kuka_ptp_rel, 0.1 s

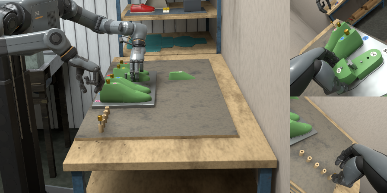R joints -17 78 8 135 65 -57 20, 472 -321 168, 0 0 -100, 94 35 0, 25, tips 16 26 124, 25 68 125, 6 68 124, -13 40 67. L joints 20 61 -31 121 81 -64 -30, 477 157 79, -1 0 -100, -25 97 0, 52, tips 17 -10 124, 27 -80 125, 6 -78 124, -14 -43 56. Torso joints 716. Base. Camera 1127 -1660 634, -30 90 -32, 95 30 -4

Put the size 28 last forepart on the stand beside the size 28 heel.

R: GRIP(25.5)
L: PTP_REL {A1 -0.11, A2 -0.10, A3 -0.17, A4 -0.05, A5 -0.21, A6 0.15, A7 -0.05}
L: GRIP(37.7)
